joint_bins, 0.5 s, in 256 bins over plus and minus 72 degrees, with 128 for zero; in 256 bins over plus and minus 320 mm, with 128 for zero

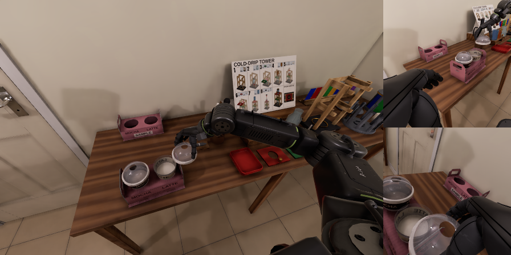R joints 59 56 -62 120 71 -59 39, 472 -109 177, -16 30 -94, 89 46 0, 76, tips 13 -5 104, 18 82 105, 3 83 105, -10 81 102, -23 78 90. L joints 78 125 -87 122 141 -63 -30, 255 381 233, -22 -53 -82, -92 39 0, 81, tips 13 22 96, 18 -101 97, 4 -101 98, -10 -102 95, -23 -98 78. Torso joints 686. Base. Head -18 42. Camera 131 -25 603, 71 -23 -67, -31 -95 0

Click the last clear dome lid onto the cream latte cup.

131 109 123 125 113 119 142 192 128 128 128 128 128 128 128 128 128 128 128 128 128 128 128 128 128 128 128 128 128 128 255 128 128 128 128 128 128 128 128 128 128 128 128 128 128 128 128 128 128 128 128 128
